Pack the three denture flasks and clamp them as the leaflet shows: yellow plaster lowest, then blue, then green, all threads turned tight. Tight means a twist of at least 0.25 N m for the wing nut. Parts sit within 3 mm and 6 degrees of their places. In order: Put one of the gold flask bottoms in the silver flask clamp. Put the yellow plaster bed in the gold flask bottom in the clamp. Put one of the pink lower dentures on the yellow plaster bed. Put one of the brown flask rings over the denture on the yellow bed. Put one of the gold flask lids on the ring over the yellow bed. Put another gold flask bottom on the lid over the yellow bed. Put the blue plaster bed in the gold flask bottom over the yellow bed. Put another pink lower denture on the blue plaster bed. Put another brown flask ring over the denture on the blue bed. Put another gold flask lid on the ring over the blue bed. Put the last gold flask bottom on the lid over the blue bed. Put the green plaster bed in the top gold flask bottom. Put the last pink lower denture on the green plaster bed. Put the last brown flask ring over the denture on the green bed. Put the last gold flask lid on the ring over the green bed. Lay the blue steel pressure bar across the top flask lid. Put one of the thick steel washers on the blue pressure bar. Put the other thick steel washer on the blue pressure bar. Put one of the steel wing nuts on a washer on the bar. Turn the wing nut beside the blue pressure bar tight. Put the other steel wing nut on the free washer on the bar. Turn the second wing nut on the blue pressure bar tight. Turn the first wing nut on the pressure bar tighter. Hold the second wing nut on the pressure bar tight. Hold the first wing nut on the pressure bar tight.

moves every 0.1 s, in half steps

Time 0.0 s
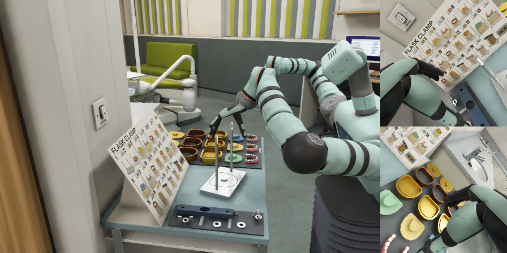C520 R564597580500600500401500515080t513490603i518589604m503590605e650567616 L527589476500600500599500485081t513510603i518411604m503410605e560571403

R503496499 L501498498
R503492499 L504492498
R505482499e494494503 L505480499e511472497
R506468497501500503500e495482504 L506468497501500503500e520450493
R508458498e493476505 L508456498e524442495
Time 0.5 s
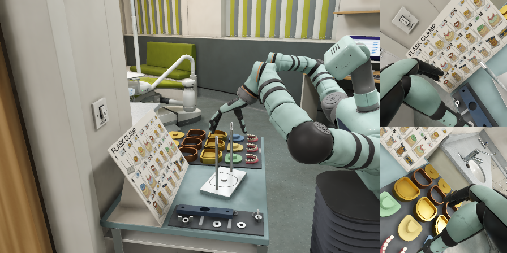C520 R564592580499600500401499515080t513490603i518589604m503590605e650564616 L527584476499600500599501485081t513510603i518411604m503410605e563564402

R506452497e484480507 L506450497e521444500
R503448499e482482508 L504448498e520444502
R500454500e485480505 L501456498e517450503
R501464498e489478503 L499464497e514460503
R501464498e492478502 L501466498e512462503
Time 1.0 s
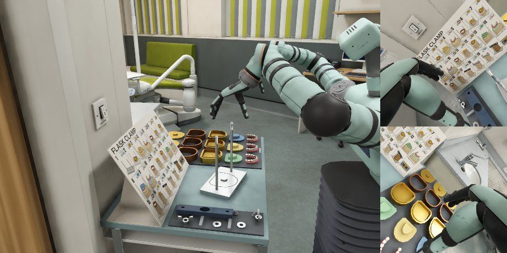C520 R565580580499600500401499515080t513490603i518589604m503590605e648557617 L528572476499600500599501485081t513510603i518411604m503410605e569549402

R501464498e492478502 L503464499e512462503
R504464498e493476500 L504462498e512462503
R504464498e493476500 L502464497e511464504
R501464498e493474500 L501464498e510464503
R501460498e494468499 L501460498e511458504
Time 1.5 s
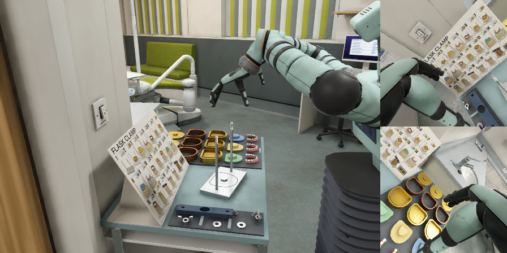C520 R565570580499600500401499515080t513490603i518589604m503590605e648549617 L528562476499600500599501485081t513510603i518411604m503410605e573538402

R501454498e495464497 L501456498e513454505
R501460498e495470497 L501462498e510462506
R501470498e497476498 L501470498e507472504
R501470498e497476498 L499470497e507470504
R501464498e497472498 L501466498e509466505
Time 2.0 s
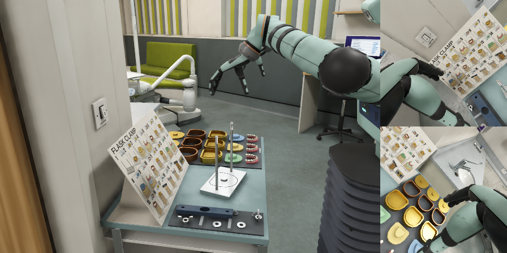C520 R564561580499600500401499515080t513490603i518589604m503590605e647540617 L527553476499600500599501485081t513510603i518411604m503410605e576527403

R501464498e497470498 L504466498e507466504
R502460497e495466497 L502460497e509462505
R502458497e496460495 L501458498e509458508
R501464498e498464496 L501464498500500500500e508464507
R498470499500500500500e497470498 L499470497e506470506
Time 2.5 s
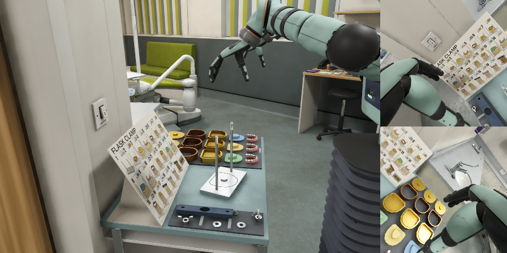C520 R564551580499600500401499515080t513490603i518589604m503590605e648530616 L527543476499600500599501485081t513510603i518411604m503410605e579516404

R498476499e497470498 L498478499e505470503
R501486498501500498500e498480499 L499490497501500498500e502480504
Le499498502
R502498497
hold
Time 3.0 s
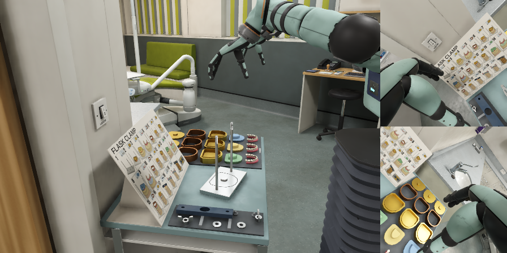C520 R564550580500600500401500515080t513490603i518589604m503590605e648526615 L527542476500600500599500485081t513510603i518411604m503410605e579512404

hold
hold
B502497501
B507488503
B514476505
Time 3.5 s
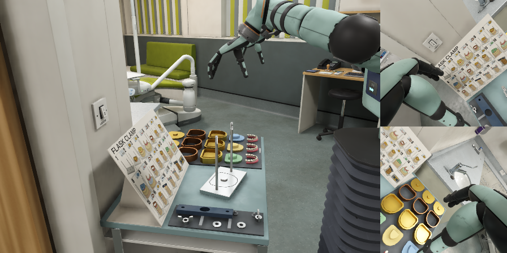C520 R563548581500600501401500514080t513490603i518589604m503590605e646526618 L526541477500600501599500485081t513510603i518411604m503410605e579512406

B521466507
B526458509
B529452510
B530450511
B529453511
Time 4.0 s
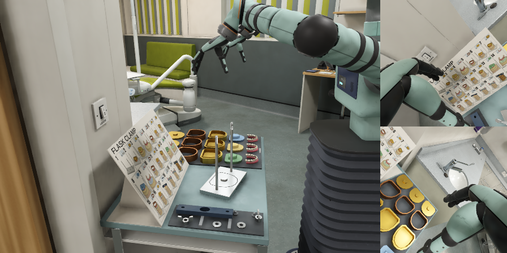C520 R546550607500600500401500511080t513490603i518589604m503590605e630526642 L514542501501600500599499489081t513510603i518411604m503410605e571512429

B525460509
B519469507
B512479504
B505491502
hold
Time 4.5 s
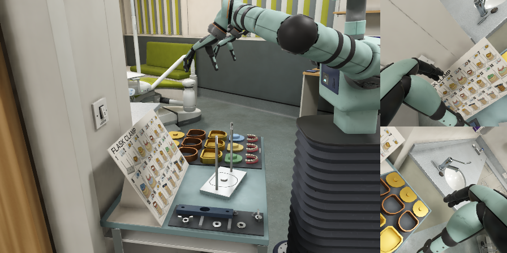C520 R539550618500600500400500509080t513490603i518589604m503590605e620525657 L508541511500600500600500491081t513510603i518411604m503410605e566512441

hold
hold
hold
hold
hold
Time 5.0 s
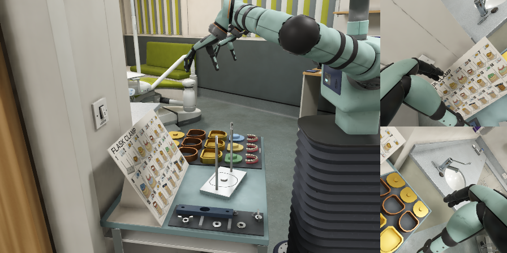C520 R539550617500600500400500509080t513490603i518589604m503590605e620526657 L508542510500600500600500491081t513510603i518411604m503410605e565512442

hold
hold
hold
R499484490 L505484487
R490474481 L508472477500504500500
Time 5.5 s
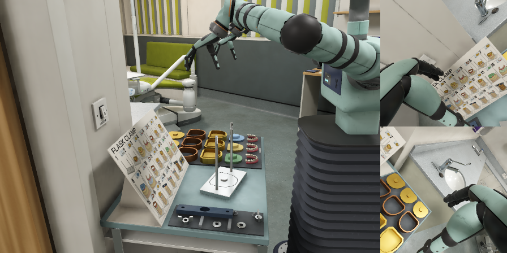C520 R538547615500600500400500509080t513490603i518589604m503590605e620525657 L509539508500600500600500490081t513510603i518411604m503410605e566511441

R481484464 L516476452500510500500
R477508448500502500500 L524488426500516500500
R476538445 L527506412500520500500
R479566451502504501500 L530522407500524500500
R487584467 L530538411501526498500
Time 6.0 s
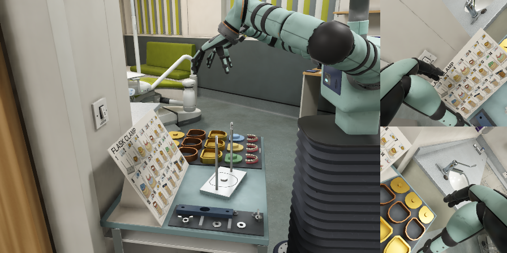C520 R532558603501600501401500511080t513490603i518589604m503590605e607530652 L515541488499600500596501472081t513510603i518411604m503410605e576515423

R493594480499504502500 L528548419501526498500
R495600488499504502500 L528554424498526499500
R496600491500504500500 L528556424498526499500
R497598489500504500500 L526554423501526498500
R496600486499504502500 L525552420501526498500
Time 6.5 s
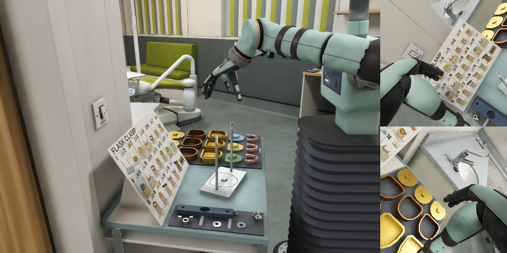C520 R530586600500600500401500515080t513490603i518589604m503590605e604544651 L522557466500600501586500449081t513510603i518411604m503410605e594523405

R495598485499504502500 L525552420498524499500
R495598485500504500500 L527554421498524499500
R495600488502504501500 L526556423500526500500
R496600491501504503500 L525556424500524500500
R496600491499504502500 L524554431498516499500
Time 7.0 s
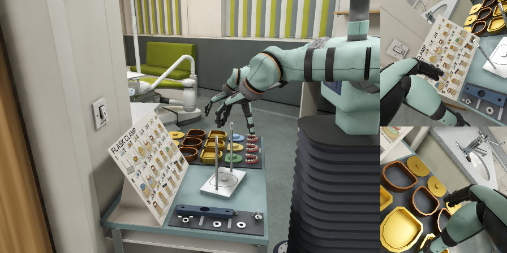C520 R528615596500600500402500519080t513490603i518589604m503590605e602561647 L529573444500600501573501432081t513510603i518411604m503410605e610523398

R497598489500504500500 L520552440498510499500
R496594491 L515544458
R497588494 L508532477
R498566496 L505516491
R501544498
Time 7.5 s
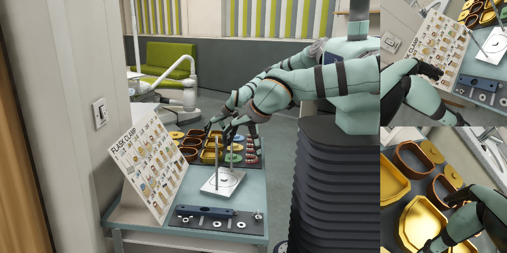C520 R527638593501600500402501520080t513490603i518589604m503590605e602576640 L531583436500600500571500429081t513510603i518411604m503410605e614523397

R502520501
hold
hold
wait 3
R502496504 L503494502
R502494504 L505492503
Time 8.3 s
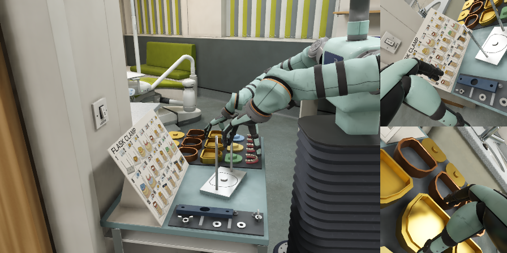C520 R527639594500600500402500520080t513490603i518589604m503590605e603577639 L531582436500600500571500429081t513510603i518411604m503410605e614523397

hold
hold
L502498501
hold
Rt500497499i500504498m500501499
Rt500490495i500511494m500507496
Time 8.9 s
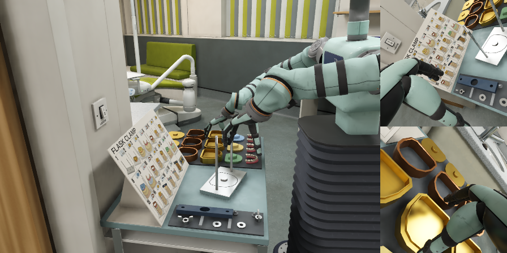C520 R527639594500600500402500520080t513488603i518590604m503590605e603577639 L531582436500600500571500429081t513510603i518411604m503410605e614523397

Rt499485491i500515491m500512493
Rt500484489i500519487m500514491
Rt500488490i500514489m500514490
Rt500493493i500506494m500511492
Ri500504495
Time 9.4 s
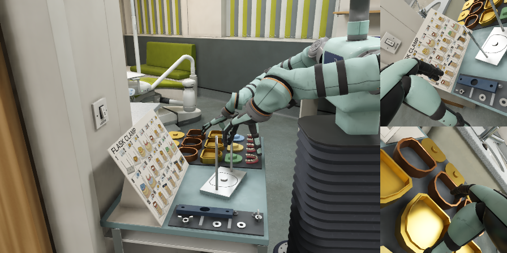C520 R527639594500600500402500520080t512470590i518607593m503609592e603577639 L532582436500600500571500429081t513510603i518411604m503410605e614523397

hold
R502498501t501502502i500494504m500496503
Rt501504504i500493505m500494504
R502502501t500504504i500493505m500494504
R499510502t500504504i500496503m500495504
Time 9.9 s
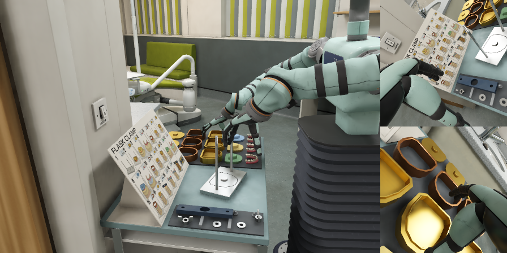C520 R527640594500600500402500520080t513473593i518602596m503605595e603577639 L532582436500600500571500429081t513510603i518411604m503410605e614523397

R499520502499502502500m500496503
R501530503
R501536503t500503501m500498501
R502532501t500502501i500499501
R502522501t500506503i500494502m500497501
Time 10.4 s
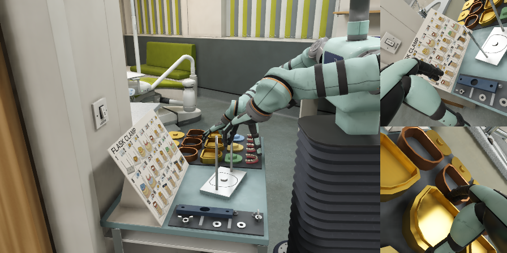C520 R526649594500600500402500521080t513477596i518600598m503601598e603581637 L531582436500600500571500429081t513510603i518411604m503410605e614523397

R502510501t500502501i500500499m500500501
Rt500504502i500496501m500497501
Rt500510505i500493503m500495502
Rt500499501i500501501m500498502
Rt500501501i500505498m500497503
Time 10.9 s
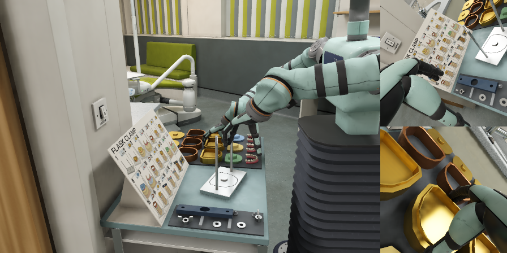C520 R526650594500600500402500521080t513483600i518597599m503597600e603582636 L531582436500600500571500429081t513510603i518411604m503410605e614523397

Rt500499500m500497503
Rt500502501m500495503
Rt500503502m500499500
Rt500504502
Rt500504502m500500499
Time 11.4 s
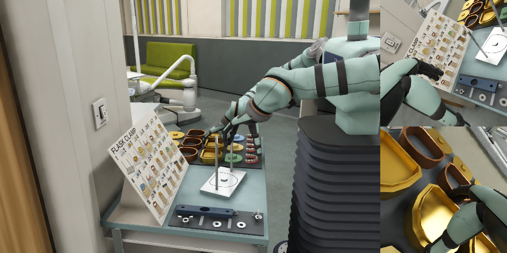C520 R526650594500600500402500521080t513486601i518601597m503596602e603582636 L531582436500600500571500429081t513510603i518411604m503410605e614523397

Rt500507503
hold
Rt500502501i500499500
Rt500512503i500492503m500495501
Rt501526504i500485506m500490502
Rt501536502i500480506m500486502
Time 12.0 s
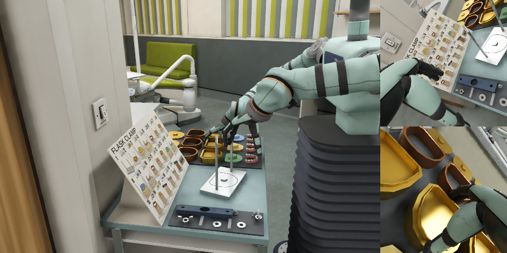C520 R526650594500600500402500521080t513490603i518596599m503596601e603582636 L532582436500600500571500429081t513510603i518411604m503410605e614523397

hold
Rm500486503
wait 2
R502494501m500485502
R502488501
R502470501e492480509
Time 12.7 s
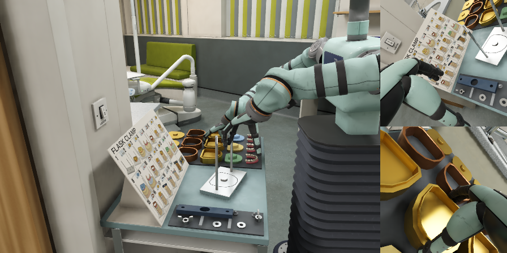C520 R526648594500600500402500521080t513493604i518596599m503596602e603582636 L531582436500600500571500429081t513510603i518411604m503410605e614523397

R502448497
R504426481500502500500
R502412464500504500500
R491418439500506500500
R480430419500510500500
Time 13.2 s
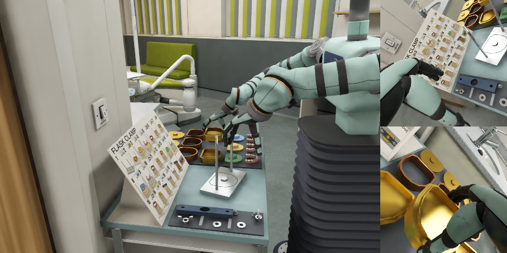C520 R525629584499600500403500525080t513493604i518596599m503596602e598576636 L532582436500600500571500429081t513510603i518411604m503410605e614523397

R468442410500510500500e435498433
R464452406500510500500e433496420
R466460402500510500500e438498411
R470464400499508502500e446498405
R476472397499508502500e454496400
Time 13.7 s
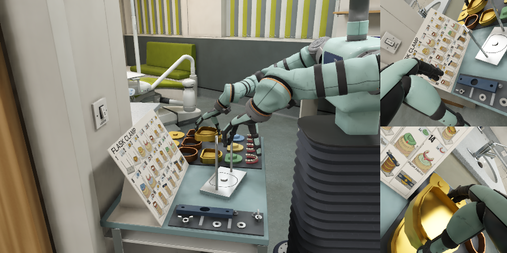C520 R515619557500600500406500534080t513493604i518596599m503596602e582576614 L531582436500600500571500429081t513510603i518411604m503410605e614523397

R484478396499510502500e461494395
R492486394499510502500e471494394
R499496393501508503500e479492391
R510510398501508503500
R525524404499510502500
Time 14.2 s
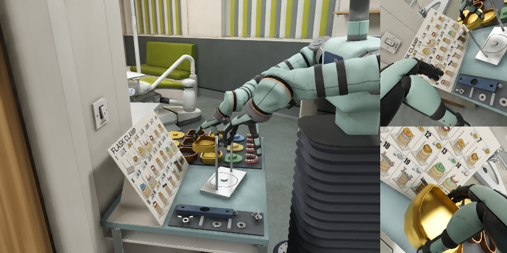C520 R514620527500600500410500543080t513493604i518596599m503596602e575575585 L531582436500600500571500429081t513510603i518411604m503410605e614523397

R541544420499510502500t499531501m501484502
R553562436499508502500e522522437
R556570451e515510453
R550568464499502502500e508498466
R536556481e503496471
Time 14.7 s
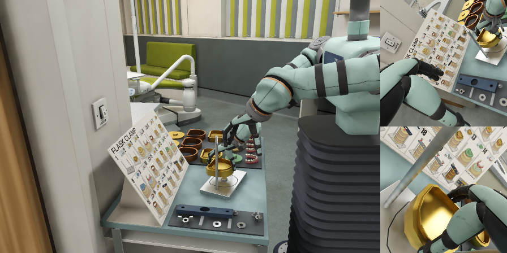C520 R527639512499600500412499548080t512493604i518596599m504596602e579578568 L532582436500600500571500429081t513510603i518411604m503410605e614523397

R521538491e502494480
R511516497e500494488
hold
hold
Rt501531502i498483505
hold
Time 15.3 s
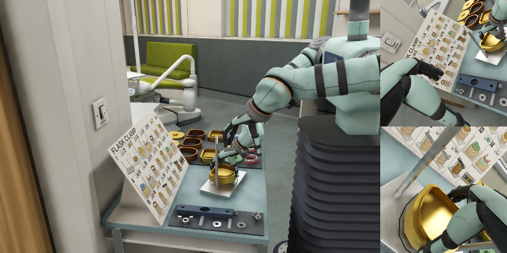C520 R529643511499600500412499548080t512493604i518596599m504596602e579577566 L531582436500600500571500429081t513510603i518411604m503410605e614523397

hold
R503496502499502502500
R506500501497502505500e497496498
R506506501e496492495
R502510504e499494490
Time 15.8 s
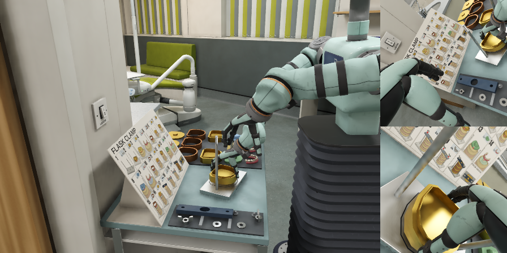C520 R529644511497600499413498548080t512492604i517596599m504596602e579577566 L531582436500600500571500429081t513510603i518411604m503410605e614523397

R501508503
R502506501
hold
hold
R502500501t501524502i500488503m500488502
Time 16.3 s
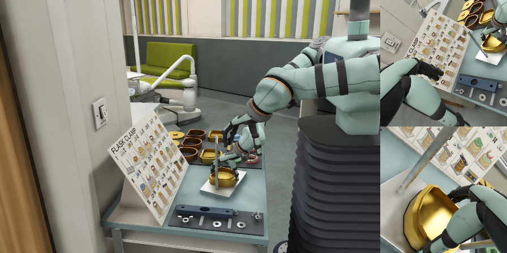C520 R529647511498600499413498548080t512492604i517596599m503596602e580577565 L532582436500600500571500429081t513510603i518411604m503410605e614523397

Rt500508502i500496502m500496501
Rt500499500i500501500m500501500
Rt500499499i500501499m500501499
Rt500499499i500501499m500502499
Rt500498499i500502498m500502498
Rt500497499i500503498m500503498
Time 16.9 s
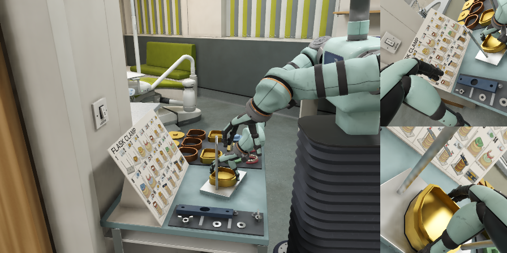C520 R529647511497600499413498548080t512488602i517599597m503599600e580577565 L531582436500600500571500429081t513510603i518411604m503410605e614523397

Rt500498499m500502499
Rt500494497m500500499
R502496504t500493497i500500501
R502494504t500494497i500499501
R503478502t500496498i500498502
R501458503t500501501m500499502
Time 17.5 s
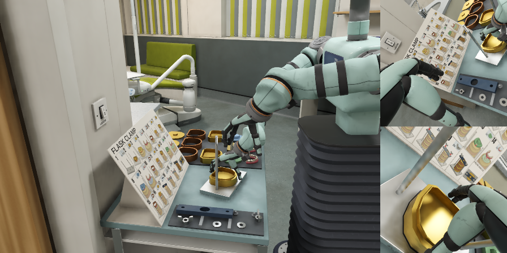C520 R529645511497600499413498548080t512481599i517600597m503599599e579577566 L531582436500600500571500429081t513510603i518411604m503410605e614523397

R488438509t500509505i501493505m500493505e474464517
R474424517500498500500t500511505i501488507m500489506e468452523
R461420531501494498500t501510504i500487506m500487504
R452422544501492498500t501511502i500485504m500488502
R449432556500492500500t500510502i500489502m500490501
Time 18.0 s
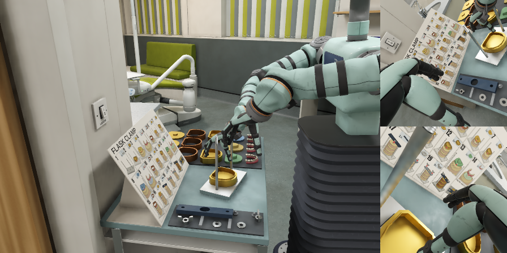C520 R520626517498600499411498545080t513493604i518585605m503586605e572566575 L531582436500600500571500429081t513510603i518411604m503410605e614523397

R453444570500492500500t500507500i500490500m500488500
R472458585501490498500t500501500i500489500m500488500
R492470595501490498500t500499500i500490500m500489500
R513484598500492500500t500503500i500496500m500495500e508484599
R533494595501492498500t500510500i500497500m500497500
